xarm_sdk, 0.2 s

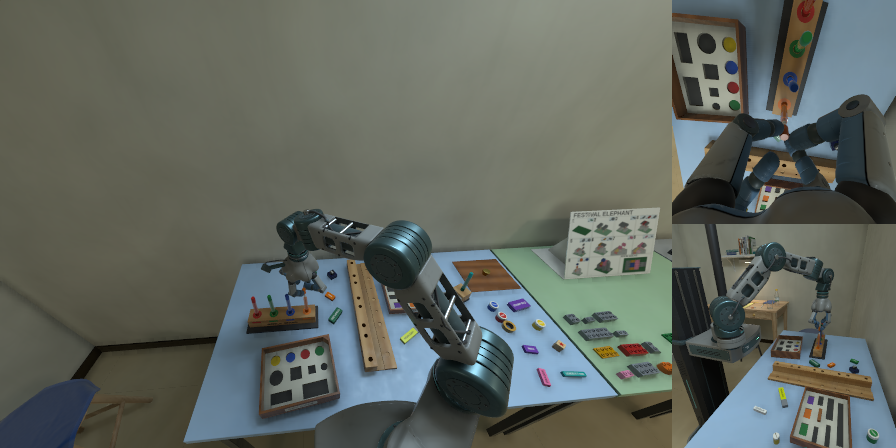R 492 229 942, 0 0 -100, 85 -53 0, 8, tips 0 -14 157, 21 0 124, 0 14 158, -21 0 125. Base. Camera 26 157 1570, 79 -6 -61, -8 -100 0
arm.set_servo_cartesian([492.2, 228.7, 941.8, 179.9, -0.1, 57.7])
arm.set_gripper_position(45)
arm.move_thumb(0.0, -13.5, 156.9)
arm.move_index(20.9, 0.0, 124.2)
arm.move_middle(0.0, 14.0, 158.0)
arm.move_ring(-20.6, 0.0, 124.5)
base.move(0.0, 0.0, 0.0)

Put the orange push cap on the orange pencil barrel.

arm.set_servo_cartesian([492.0, 227.0, 935.2, 179.9, 0.0, 57.7])
arm.set_gripper_position(0)
arm.move_thumb(0.0, -9.9, 155.4)
arm.move_index(21.2, 0.0, 124.6)
arm.move_middle(0.0, 8.2, 155.6)
arm.move_ring(-21.2, 0.0, 124.9)
